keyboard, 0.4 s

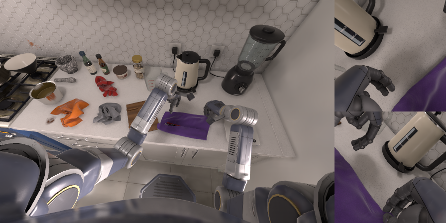R 216 581 347, -2 100 8, -28 -8 96, 0, tips 16 46 122, 21 59 125, 4 58 124, -13 55 121, -28 57 109. L 35 584 398, -10 97 -23, -41 -25 -88, 51, tips 15 -14 125, 24 -80 125, 6 -80 125, -10 -40 66, -21 -39 59. Base. Head 6 57. Camera 1095, 0 84 54, 100 0 0

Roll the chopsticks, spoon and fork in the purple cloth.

R> r1 s1 L> d3 f1
